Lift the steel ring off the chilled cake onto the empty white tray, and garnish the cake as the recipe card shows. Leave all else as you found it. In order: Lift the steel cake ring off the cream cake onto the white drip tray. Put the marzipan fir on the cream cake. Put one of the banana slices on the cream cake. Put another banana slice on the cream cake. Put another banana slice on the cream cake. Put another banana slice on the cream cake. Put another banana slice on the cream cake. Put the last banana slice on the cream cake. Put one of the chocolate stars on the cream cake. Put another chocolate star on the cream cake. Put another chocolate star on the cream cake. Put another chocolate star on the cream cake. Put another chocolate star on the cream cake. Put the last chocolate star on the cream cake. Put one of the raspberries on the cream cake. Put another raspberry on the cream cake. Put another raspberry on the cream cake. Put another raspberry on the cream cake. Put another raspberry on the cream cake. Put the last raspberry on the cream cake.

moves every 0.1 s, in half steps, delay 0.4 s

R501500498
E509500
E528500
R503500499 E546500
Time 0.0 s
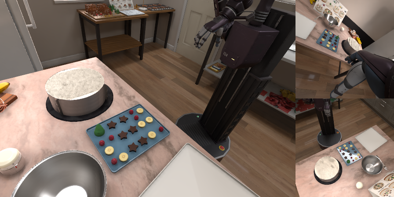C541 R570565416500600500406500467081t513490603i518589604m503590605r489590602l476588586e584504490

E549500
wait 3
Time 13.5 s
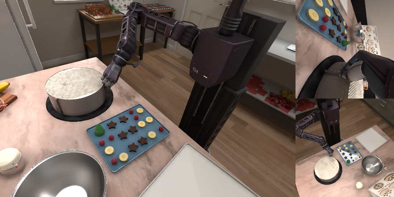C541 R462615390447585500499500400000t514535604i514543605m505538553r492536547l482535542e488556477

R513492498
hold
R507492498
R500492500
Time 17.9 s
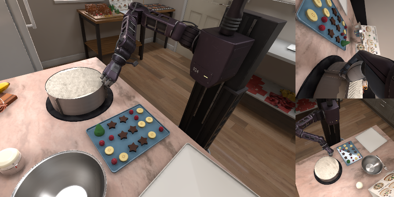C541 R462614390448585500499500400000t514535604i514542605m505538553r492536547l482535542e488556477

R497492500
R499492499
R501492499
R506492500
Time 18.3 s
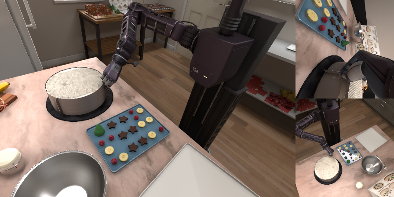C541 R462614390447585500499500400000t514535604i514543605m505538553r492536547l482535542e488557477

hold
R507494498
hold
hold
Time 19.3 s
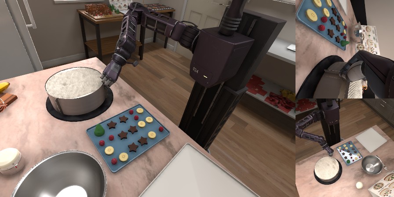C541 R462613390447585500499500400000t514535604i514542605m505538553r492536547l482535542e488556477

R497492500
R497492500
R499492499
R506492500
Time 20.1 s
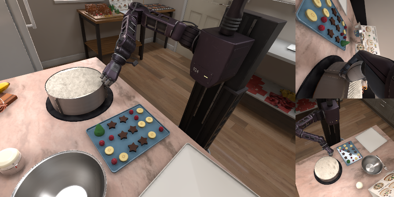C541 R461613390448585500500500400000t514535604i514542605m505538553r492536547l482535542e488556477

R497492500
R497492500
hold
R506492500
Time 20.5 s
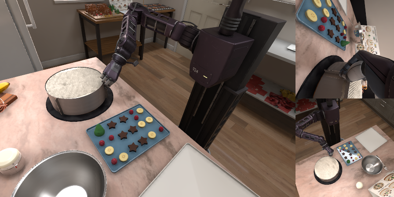C541 R462613390447585500499500400000t514535604i514543605m505538553r492536547l482535542e488556477

R513492498
R513494498
R511492500
R503492500
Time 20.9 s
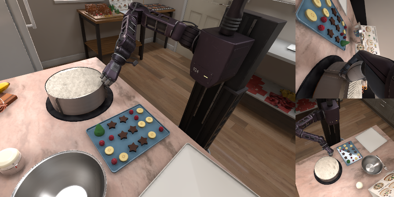C541 R461613390447585500500500400000t514535604i514542605m505538553r492536547l482535542e488556477

R497492500
R497492500
R500492500
R507492498t502533479
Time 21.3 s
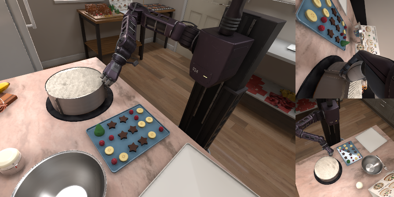C541 R462613390447585500499500400000t514535604i514543605m505538553r492536547l482535542e488557477

R513494498
R514494500
R511492500
R504492499
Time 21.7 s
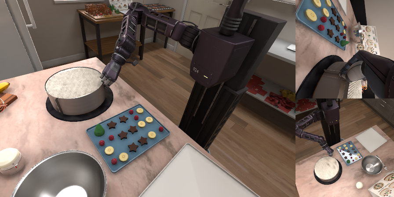C541 R461613390447585500500500400000t514535604i514542605m505538553r492536547l482535542e488556477

R497492500
R497492500
R500492500
R507492498
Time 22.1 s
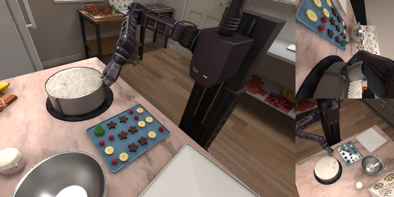C541 R462613390447585500499500400000t513535604i514543605m505538553r492536547l482535542e488557478

R513492498
R514492500
R511492500
R504492499
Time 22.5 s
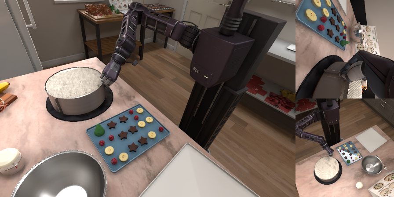C541 R461613390447585500500500400000t514535604i514542605m505538553r492536547l482535542e488557477

R499492499
R497492500
R500492500
R507492498
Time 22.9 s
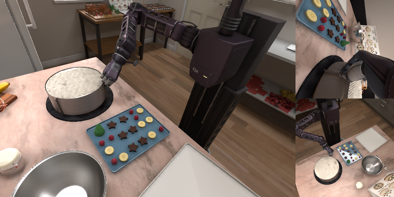C541 R462613390447585500499500400000t513535604i514543605m505538553r492536547l482535542e489557478

R513492498
R514492500
R511492500
R504492499
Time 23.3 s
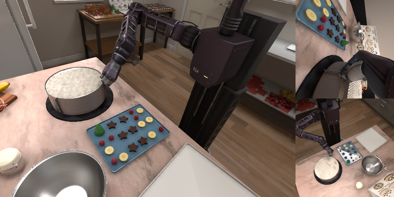C541 R461613390447585500500500400000t514535604i514542605m505538553r492536547l482535542e488557477

R499492499
R497492500
R500492500
R507492498
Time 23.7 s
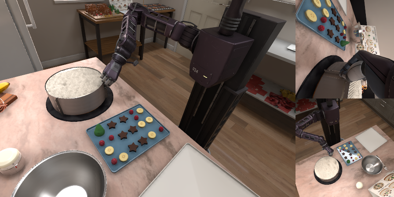C541 R462613390447585500499500400000t513535604i514543605m505538553r492536547l482535542e489557478

R514492500
hold
hold
R504492499
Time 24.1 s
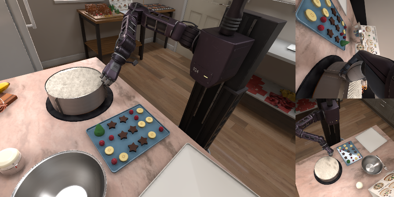C541 R461613390448585500500500400000t514535604i514542605m505538553r492536547l482535542e488557477

R499492499
R497492500
R500492500
R507492498
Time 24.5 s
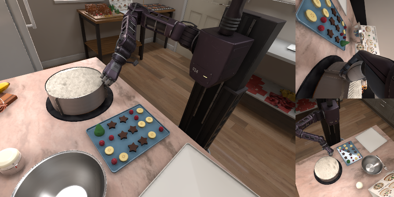C541 R462613390447585500499500400000t514535604i514543605m505538553r492536547l482535542e489557478

R514492500
hold
hold
R504492499
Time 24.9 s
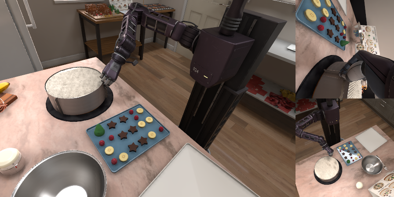C541 R461612390448585500500500400000t514535604i514542605m505538553r492536547l482535542e488557478

R499492499
R497492500
R500492500
R503494500
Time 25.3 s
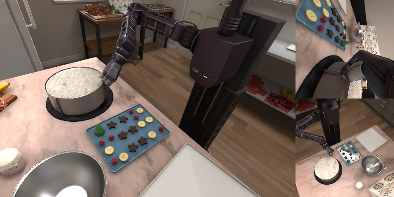C541 R462612390447585500499500400000t514535604i514543605m505538553r492536547l482535542e488557478

R507494498
R508494500
hold
hold
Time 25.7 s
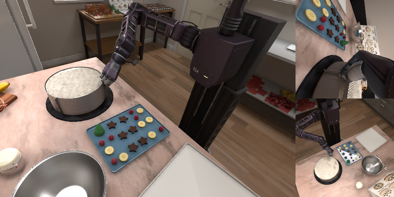C541 R461612390448585500500500400000t514535604i514542605m505538553r492536547l482535542e488557478

hold
R508492500
R511492500
hold
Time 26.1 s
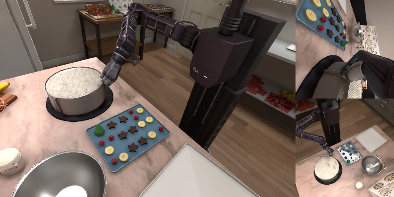C541 R461612390447585500499500400000t514535604i514543605m505538553r492536547l482535542e488557478

hold
R503490500
R497490500
R497492500
hold
R507492498
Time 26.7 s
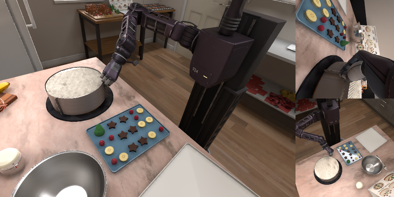C541 R462612390447585500499500400000t513535604i514543605m505538553r492536547l482535542e489557478

R513492498
R513492498
hold
R504492499
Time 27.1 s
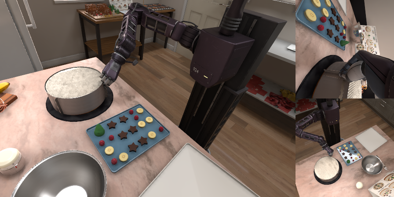C541 R461612390448585500499500400000t514535604i514542605m505538553r492536547l482535542e489557478

R499492499
R499492499
hold
R507492498
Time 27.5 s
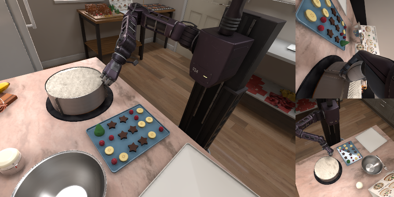C541 R462612390447585500499500400000t514535604i514542605m505538553r492536547l482535542e489557478

R513492498
R514492500
R511492500
R504492499
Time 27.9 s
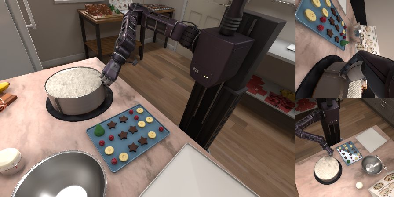C541 R461612390448585500499500400000t514535604i514542605m505538553r492536547l482535542e488557478

R499492499
R497492500
R500492500
R507494498
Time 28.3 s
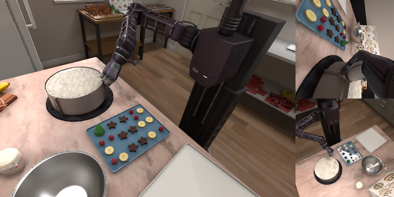C541 R461612390447585500499500400000t514535604i514543605m505538553r492536547l482535542e489557478

R513494498
R514492500
R511492500
R504492499
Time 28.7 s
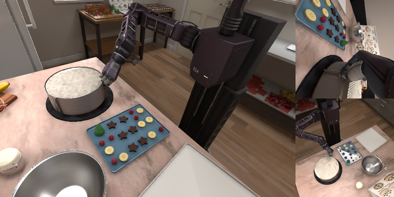C541 R461612390447585500500500400000t514535604i514542605m505538553r492536547l482535542e488557478

R499492499
R499492499
R500492500
R507492498
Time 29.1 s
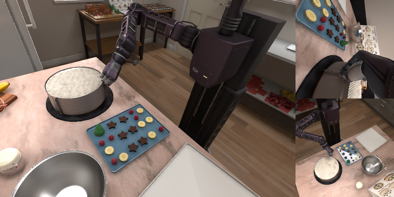C541 R461612390447585500499500400000t513535604i514543605m505538553r492536547l482535542e489557478

R514492500
hold
R511492500
R504492499t502533480i508464473
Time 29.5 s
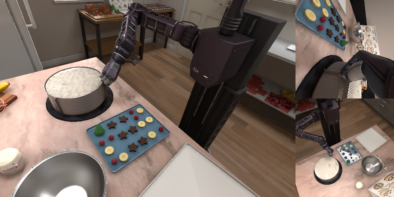C541 R461612390448585500500500400000t514535604i514542605m505538553r492536547l482535542e488557478

R499492499
R499492499
R500492500
R506492500
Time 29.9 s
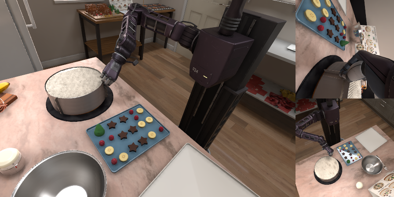C541 R461612390447585501499500400000t514535604i514543605m505538553r492536547l482535542e489557478

R514492500
hold
hold
R504492499
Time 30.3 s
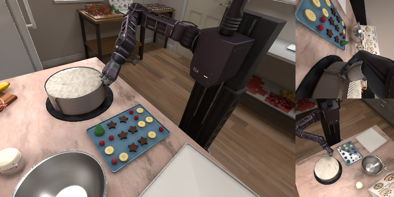C541 R461612390448585500500500400000t514535604i514542605m505538553r492536547l482535542e488557478

R499492499
R497492500
R500492500
R507494498
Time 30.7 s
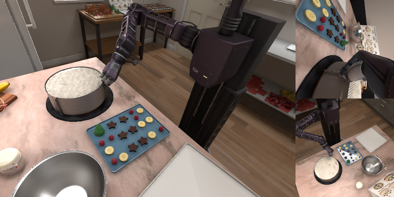C541 R461612390447585501499500400000t513535604i514542605m505538553r492536547l482535542e489557478

R514494500
R514492500
R511492500
R504492499
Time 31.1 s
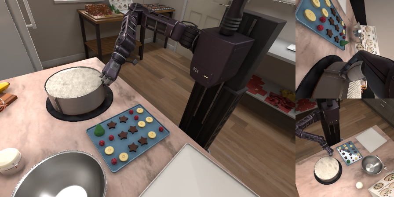C541 R461612390447585500500500400000t514534604i514542605m505538553r492536547l482535542e488557478

R499492499
R499492499
hold
R508494500
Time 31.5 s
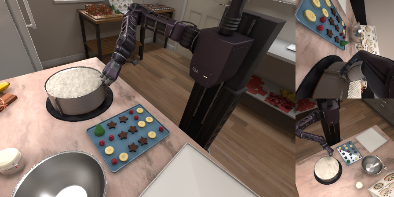C541 R461612390447585500499500400000t513535604i514542605m505538553r492536547l482535542e489558478

R514494500
R514492500
R511492500
R504492499
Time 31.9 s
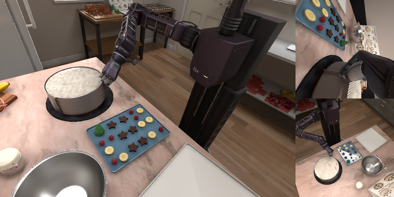C541 R461612390447585500500500400000t514534604i514542605m505538553r492536547l482535542e488557478

R499492499
R497492500
R500492500
R503494500
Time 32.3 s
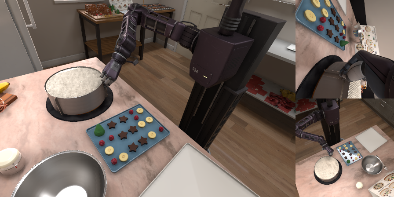C541 R461612390447585500499500400000t513535604i514542605m505538553r492536547l482535542e489558478

R508494500
hold
hold
hold
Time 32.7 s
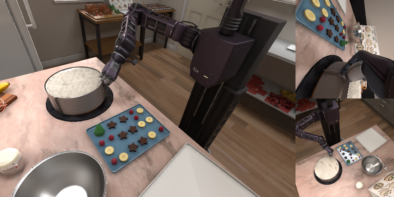C541 R461612390447585500500500400000t514534604i514542605m505538553r492536547l482535542e488558478

R508492500
R511492500
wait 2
R504492499
R497492500
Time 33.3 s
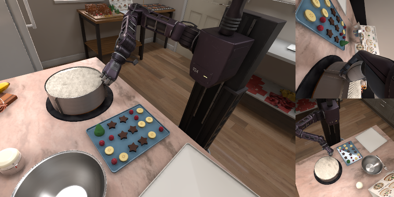C541 R461612390447585500499500400000t513535604i514542605m505538553r492536547l482535542e489558478

R497492500
R500492500
R507492498
R513492498
R514492500
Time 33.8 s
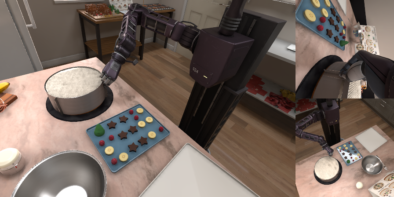C541 R461612390447585500499500400000t514535604i514542605m505538553r492536547l482535542e488558478

R511492500
R504492499
R499492499
R497492500
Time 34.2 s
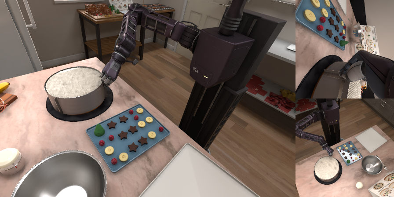C541 R461612390447585500499500400000t514534604i514542605m505538553r492536547l482535542e489558478

R500492500
R507492498
R513492498
R514494500
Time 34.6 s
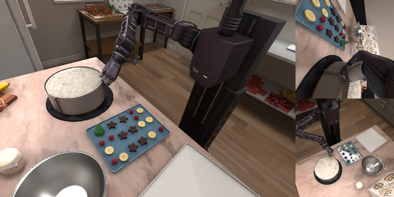C541 R461612390447585500499500400000t514534604i514542605m505538553r492536547l482535542e488558478

R511492500
R504492499
R499492499
R497492500
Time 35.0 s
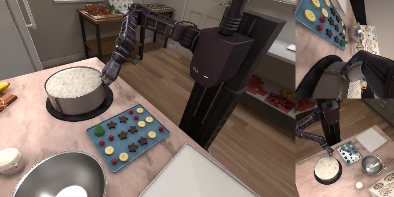C541 R461611390447585501499500400000t514534604i514542605m505538553r492536547l482535542e489558478

R500492500
R507492498
R513492498
R514492500
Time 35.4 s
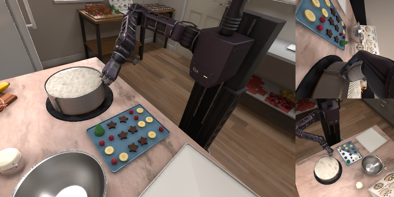C541 R461611390447585500499500400000t514534604i514542605m505538553r492536547l482535542e488558478

R511492500
R504492499
R499492499
R497492500
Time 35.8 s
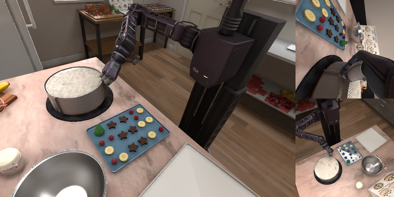C541 R461611390447585500499500400000t514534604i514542605m505538553r492536547l482535542e488558478

R500492500
R507492498
R514492500
hold
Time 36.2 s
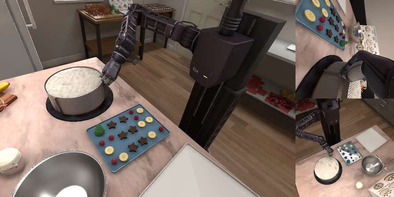C541 R461611390447585500499500400000t514534604i514542605m505538553r492536547l482535542e488558478

R511492500
R504492499
R499492499
R497492500
